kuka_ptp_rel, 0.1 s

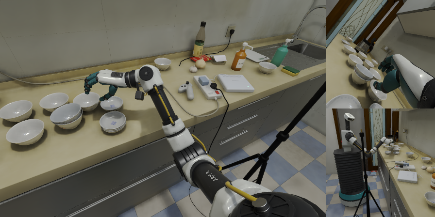R joints 43 22 96 77 -71 -39, 636 -169 1013, 42 52 -75, 42 62 67, 40, tips 15 19 124, 21 74 125, 4 74 125, -12 75 122, -27 77 109. Torso joints 277. Base. Head -38 37. Camera 106 -57 1383, 57 -49 -66, -61 -79 6

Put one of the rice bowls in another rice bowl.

PTP_REL {A1 -2.35, A2 3.22, A3 2.13, A4 0.75, A5 2.95, A6 2.64}
